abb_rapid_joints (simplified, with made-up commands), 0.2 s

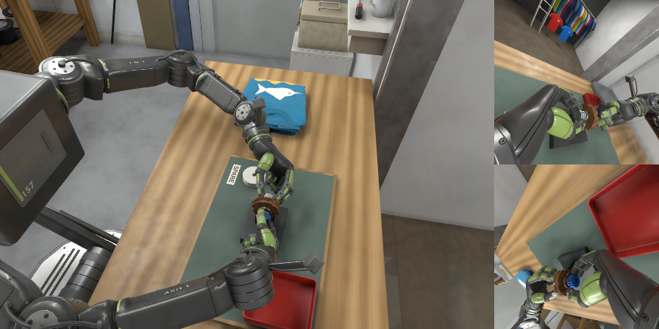R joints 82 16 -71 49 -61 77 -87, 596 29 94, -29 95 -8, 26 0 -97, 29, tips 15 25 124, 24 69 126, 6 69 125, -9 40 61, -21 39 55. L joints 70 50 -73 88 123 -26 41, 591 96 94, -7 -97 -24, -98 3 17, 15, tips 17 -33 124, 24 -63 125, 6 -62 124, -10 -43 56, -22 -42 51. Torso joints 235. Base. Camera 664 -398 742, -16 65 -74, 97 25 1
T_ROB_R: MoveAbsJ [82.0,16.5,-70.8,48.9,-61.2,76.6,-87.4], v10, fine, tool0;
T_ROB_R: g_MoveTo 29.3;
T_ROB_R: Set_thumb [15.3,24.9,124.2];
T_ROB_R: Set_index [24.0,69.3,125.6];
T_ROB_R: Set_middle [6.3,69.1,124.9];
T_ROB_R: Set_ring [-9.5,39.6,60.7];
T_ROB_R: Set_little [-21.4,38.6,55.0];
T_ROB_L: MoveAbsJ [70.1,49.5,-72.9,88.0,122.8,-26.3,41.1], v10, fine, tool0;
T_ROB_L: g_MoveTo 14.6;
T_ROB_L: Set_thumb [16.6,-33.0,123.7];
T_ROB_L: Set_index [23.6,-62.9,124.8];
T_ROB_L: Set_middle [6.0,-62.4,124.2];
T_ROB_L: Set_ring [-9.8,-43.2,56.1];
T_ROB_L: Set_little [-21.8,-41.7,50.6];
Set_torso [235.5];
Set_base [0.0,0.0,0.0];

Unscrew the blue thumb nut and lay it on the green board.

T_ROB_R: MoveAbsJ [83.6,9.6,-70.9,33.4,-57.2,87.5,-86.3], v400, fine, tool0;
T_ROB_R: g_MoveTo 27.3;
T_ROB_R: Set_thumb [15.3,26.7,124.2];
T_ROB_R: Set_index [24.0,66.3,125.5];
T_ROB_R: Set_middle [6.3,67.0,124.9];
T_ROB_R: Set_ring [-9.6,40.5,64.3];
T_ROB_R: Set_little [-20.9,38.8,58.2];
T_ROB_L: MoveAbsJ [61.9,49.0,-65.1,89.3,126.4,-21.6,24.3], v200, fine, tool0;
T_ROB_L: g_MoveTo 0.1;
T_ROB_L: Set_thumb [17.3,-48.9,118.0];
T_ROB_L: Set_index [22.0,-53.8,122.0];
T_ROB_L: Set_middle [5.8,-53.6,120.4];
T_ROB_L: Set_ring [-10.0,-43.0,56.0];
T_ROB_L: Set_little [-21.3,-41.3,50.8];
Set_torso [237.8];
Set_base [0.0,0.1,0.0];
